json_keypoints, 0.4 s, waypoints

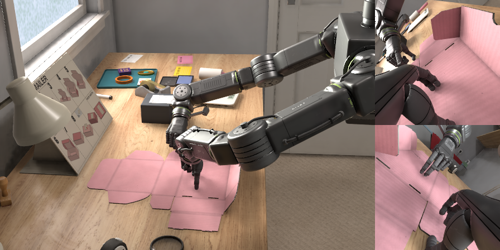R 590 -148 755, 1 26 -97, 5 96 26, 25, tips 13 13 91, 13 65 92, 5 36 62, -9 34 55, -18 33 50. L 509 27 764, 1 -1 -100, -18 98 -1, 61, tips 12 -2 104, 19 -75 105, 5 -76 105, -8 -34 55, -18 -33 49. Base. Camera 285 1382 1590, 16 -89 -43, -99 -17 -2
{"right": {"points": [588.7, -179.1, 871.0, 588.8, -169.6, 749.3, 591.2, -126.1, 761.0], "thumb": [13.0, 13.1, 91.0], "index": [13.2, 65.3, 91.6], "middle": [5.3, 36.4, 62.3], "ring": [-8.6, 34.2, 55.4], "little": [-18.2, 33.0, 49.7]}, "left": {"points": [508.0, 27.4, 884.1, 501.4, 66.3, 763.8, 515.8, -13.2, 764.4], "thumb": [11.9, -1.9, 104.0], "index": [19.3, -75.2, 105.3], "middle": [5.0, -75.6, 104.5], "ring": [-8.1, -34.2, 54.8], "little": [-18.3, -32.5, 48.9]}, "base": [0.0, 0.0, 0.000]}

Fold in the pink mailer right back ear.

{"right": {"points": [589.5, -169.3, 870.4, 589.2, -160.5, 748.6, 591.6, -116.7, 760.2], "thumb": [12.9, 13.5, 90.0], "index": [13.0, 65.7, 91.5], "ring": [-8.7, 34.2, 54.8], "little": [-18.3, 33.2, 48.3]}, "left": {"points": [505.8, 27.7, 870.8, 498.6, 67.1, 751.1, 512.2, -9.9, 750.5], "thumb": [12.4, -3.8, 104.8], "index": [19.9, -75.5, 105.7], "middle": [5.2, -74.8, 105.3], "ring": [-8.2, -34.3, 54.0], "little": [-18.1, -32.5, 49.0]}, "base": [-0.1, 0.4, 0.000]}
